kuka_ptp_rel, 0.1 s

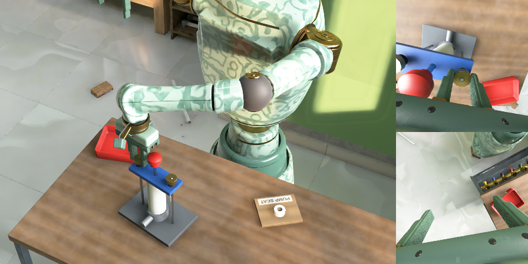R joints 37 145 -22 134 162 -85 35, 259 -398 335, 0 0 -100, 0 100 0, 110. L joints 110 6 -105 62 -104 101 26, 579 35 206, 0 0 -100, 7 -100 0, 28. Torso joints 303. Base. Camera 1299 878 1394, -53 -47 -70, -67 74 1

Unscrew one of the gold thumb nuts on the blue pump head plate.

R: PTP_REL {A1 0.04, A2 -0.01, A3 -0.05, A4 0.00, A5 -0.01, A6 -0.01, A7 -0.02}
L: PTP_REL {A1 -0.28, A2 0.02, A3 0.56, A4 -0.01, A5 -0.76, A6 0.46, A7 11.60}
L: GRIP(20.3)
